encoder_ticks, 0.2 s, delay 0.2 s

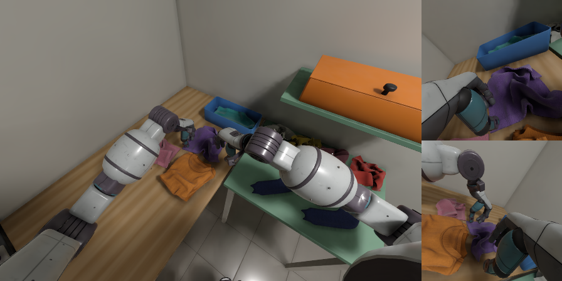R joints 33 46 -38 133 23 -70 42, 547 -111 121, 12 12 -99, 94 29 15, 44, tips 21 26 153, 30 90 155, 6 90 154. L joints 46 24 -40 100 31 -76 22, 691 38 39, -11 -3 -99, -92 38 9, 30, tips 22 -33 153, 30 -83 154, 6 -83 154. Torso joints 525. Base. Head -7 51. Camera 156 -9 694, 62 -8 -78, -12 -99 0
2422,2568,1611,3556,2307,1254,2526,44,21,26,153,30,90,155,6,90,154,2575,2323,1593,3187,2400,1185,2294,30,22,-33,153,30,-83,154,6,-83,154,525,0,0,2048,1969,2631

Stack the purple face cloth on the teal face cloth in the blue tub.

2422,2568,1611,3556,2307,1254,2526,44,21,26,153,30,90,155,6,90,154,2576,2321,1591,3182,2391,1182,2300,30,22,-33,153,30,-83,154,6,-83,154,525,0,0,2048,1968,2631
